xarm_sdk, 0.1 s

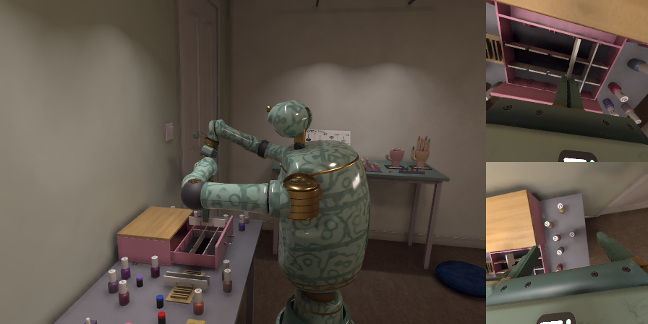R 558 -317 267, 38 4 -92, 9 -100 -1, 110. L 458 -66 128, -1 1 -100, 1 -100 -1, 3. Base. Camera 97 1113 661, 17 -96 -23, -98 -18 1
right.set_servo_cartesian([558.0, -316.5, 267.1, -179.5, -22.6, 4.8])
right.set_gripper_position(850)
left.set_servo_cartesian([457.7, -65.7, 128.5, -179.4, 0.3, 0.5])
left.set_gripper_position(22)
base.move(0.0, 0.0, 0.0)

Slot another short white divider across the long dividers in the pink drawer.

right.set_servo_cartesian([558.1, -316.3, 267.1, -179.5, -22.6, 4.8])
left.set_servo_cartesian([458.2, -65.9, 107.9, -179.6, 0.0, 0.6])
left.set_gripper_position(0)
base.move(-0.1, 0.0, 0.0)
